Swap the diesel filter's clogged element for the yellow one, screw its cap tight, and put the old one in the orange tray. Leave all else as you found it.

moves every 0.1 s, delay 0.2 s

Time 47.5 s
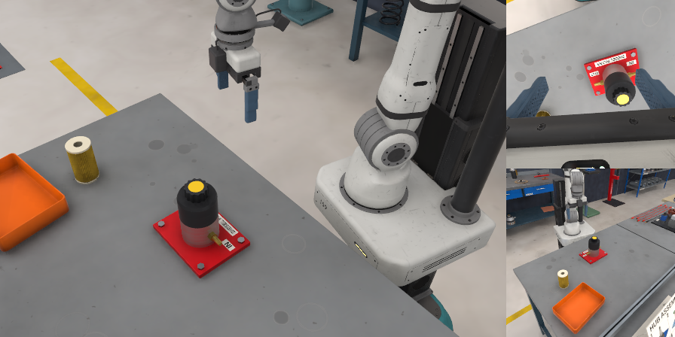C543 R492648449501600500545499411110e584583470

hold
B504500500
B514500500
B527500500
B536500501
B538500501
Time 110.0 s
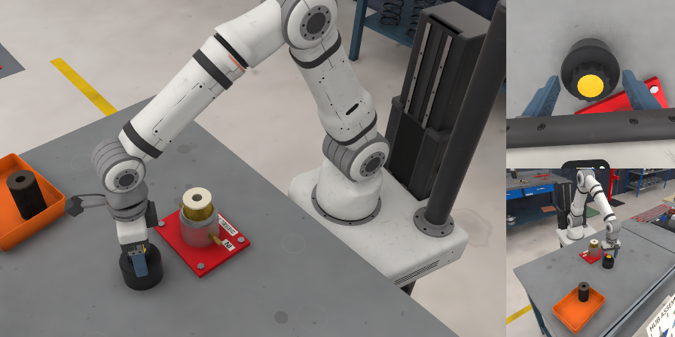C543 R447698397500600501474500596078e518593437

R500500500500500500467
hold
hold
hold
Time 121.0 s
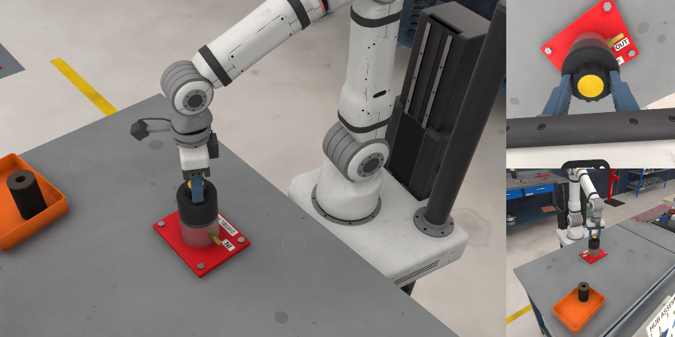C543 R474678421500600500481500598045e552583457

R500500500500522500500
R500500500499542500500
R500500500499555500500
R500500500499558500500
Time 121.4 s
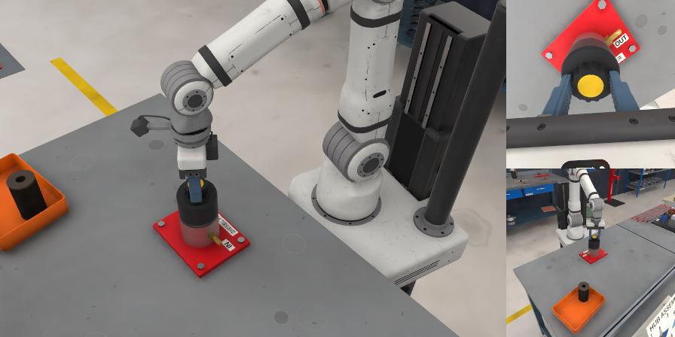C543 R474678421500600500500500600045e552583457

R500500500499559501500
R500500500499559501500
R500500500499560501500
R500500500499560501500
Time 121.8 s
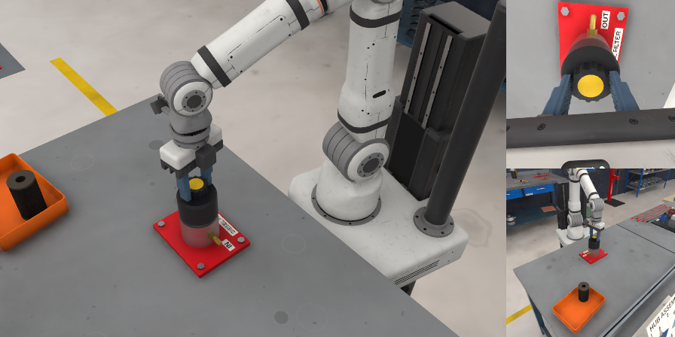C543 R474678421501600501573499568045e552583456

R500500500499560501500
R500500500499559502500
R500500500499559502500
R500500500500559502500
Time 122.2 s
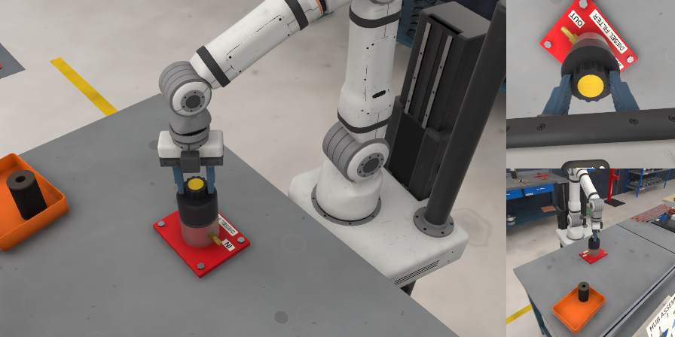C543 R474678421501600500600499491045e552583456

R500500500500560501500
R500500500500560501500
R500500500500560501500
R500500500500559501500
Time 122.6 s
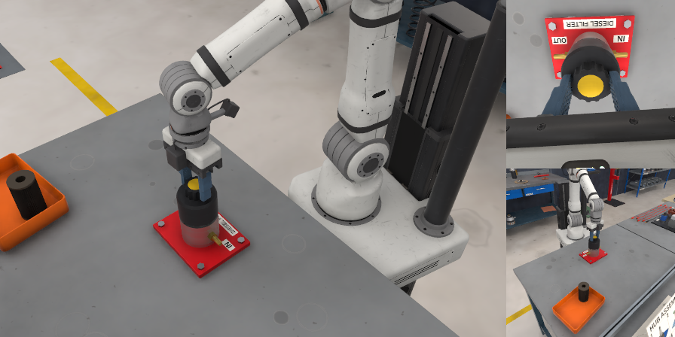C543 R474678421501600500560499420045e552583456

R500500500500559501500
R500500500500559501500
R500500500500560501500
R500500500500560501500
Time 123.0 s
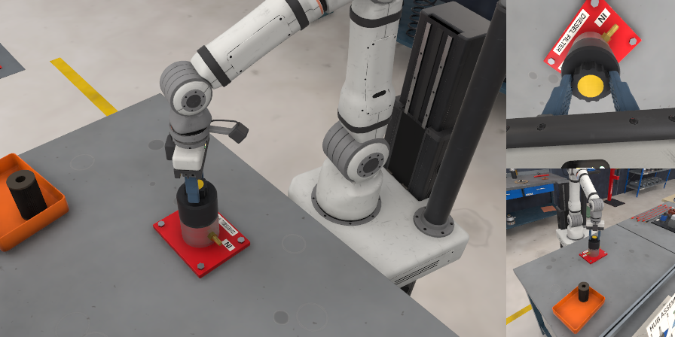C543 R474678421501600500482500402045e552583456

R500500500500560501500
R500500500500559501500
R500500500500559501500
R500500500500559501500
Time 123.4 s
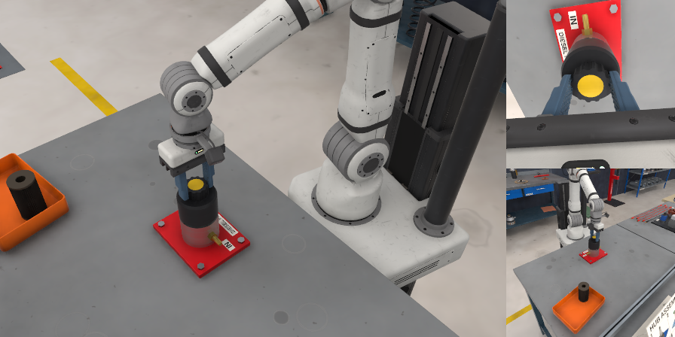C543 R474678421501600500415500448045e552583456

R500500500500560501500
R500500500500560501500
R500500500500558501500
R500500500500553501500
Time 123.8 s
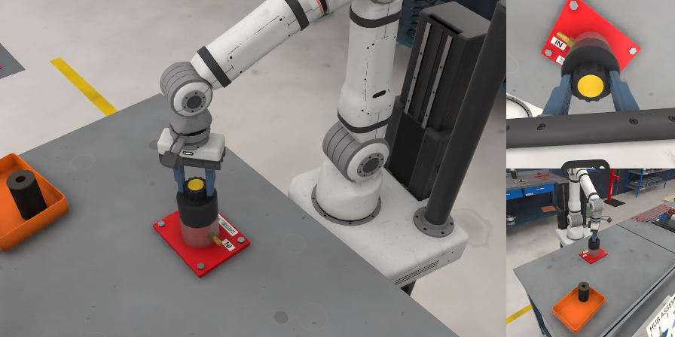C543 R474678421501600500404501528045e552583456

R500500500500534501500
R500500500500514501500
hold
hold
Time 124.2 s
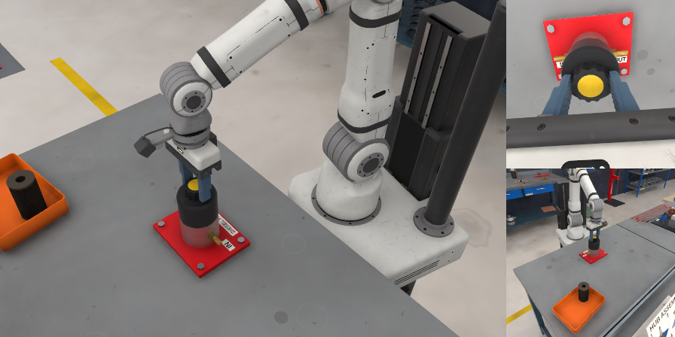C543 R474678421501600500438501578045e552583456

R500499500500500501511
hold
hold
hold
hold
